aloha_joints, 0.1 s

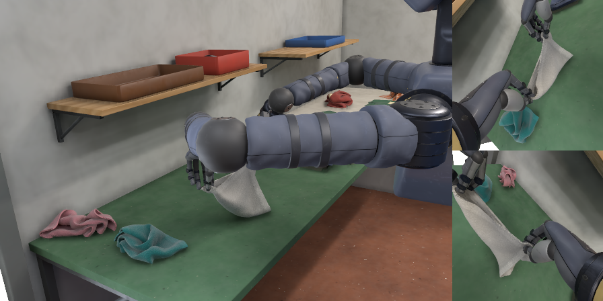R joints 92 33 -100 102 55 -64 69, 590 -77 185, 0 0 -100, 98 18 0, 0, tips 15 47 121, 22 59 126, 4 55 124, -13 50 122, -28 52 109. L joints 93 42 -101 92 94 -44 -3, 595 124 184, 0 0 -100, -62 78 0, 0, tips 13 -43 124, 22 -50 126, 8 -53 127, -13 -47 122, -28 -49 109. Torso joints 723. Base. Camera -52 992 647, 53 -79 -32, -84 -54 -5
[1.625, 0.742, -1.771, 1.607, 1.639, -0.760, -0.056, 0.00, 0.013, -0.043, 0.124, 0.022, -0.050, 0.126, 0.008, -0.053, 0.127, -0.013, -0.047, 0.122, -0.028, -0.049, 0.109, 1.614, 0.576, -1.750, 1.774, 0.964, -1.113, 1.205, 0.00, 0.015, 0.047, 0.121, 0.022, 0.059, 0.126, 0.004, 0.055, 0.124, -0.013, 0.050, 0.122, -0.028, 0.052, 0.109, 0.723, 0.000, 0.000, 0.000]

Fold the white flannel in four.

[1.729, 0.752, -1.795, 1.735, 1.486, -0.820, 0.303, 0.00, 0.022, -0.086, 0.097, 0.018, -0.023, 0.112, 0.005, -0.038, 0.118, -0.013, -0.047, 0.122, -0.028, -0.050, 0.109, 1.672, 0.641, -1.711, 1.856, 1.033, -1.160, 1.163, 0.00, 0.021, 0.081, 0.099, 0.019, 0.031, 0.113, 0.005, 0.044, 0.119, -0.013, 0.050, 0.122, -0.028, 0.052, 0.109, 0.723, 0.000, 0.000, 0.000]
